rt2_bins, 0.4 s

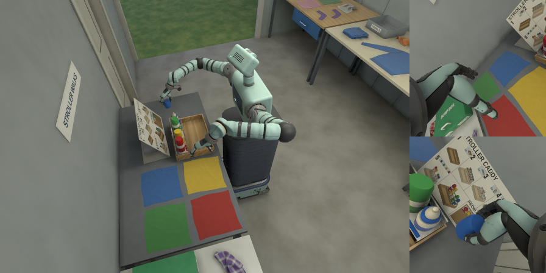R 547 -267 221, 0 0 -100, 96 28 0, 41, tips 13 12 104, 18 65 105, 3 64 105. L 414 378 397, 0 0 -100, -100 0 0, 81, tips 13 10 103, 18 -89 104, 3 -90 105. Base. Camera 499 1064 1356, -10 -63 -77, -97 23 -7

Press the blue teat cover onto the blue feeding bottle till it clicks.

0 114 162 139 127 127 109 176 129 132 126 128 126 126 129 126 127 128 128 128 128 128 128 0 128 128 128 128 128 128 128 128 128 128 128 128
